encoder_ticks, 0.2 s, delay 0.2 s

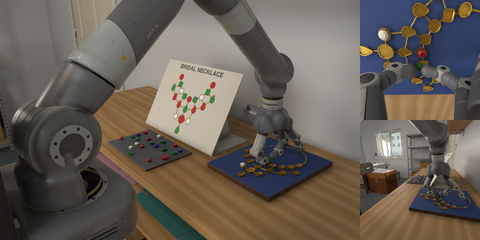R joints -1 42 -4 92 -9 49 -13, 675 -19 846, 6 0 -100, 100 -7 6, 7, tips 0 -17 158, 30 113 167, 0 12 160, -30 114 165. Torso joints 725. Camera -102 -517 1324, 60 71 -36, 76 -65 -3
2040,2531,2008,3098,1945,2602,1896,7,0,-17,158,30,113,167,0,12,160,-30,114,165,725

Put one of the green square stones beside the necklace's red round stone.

2044,2541,2005,3079,1944,2604,1894,0,0,-16,157,30,118,162,0,10,159,-30,114,165,725
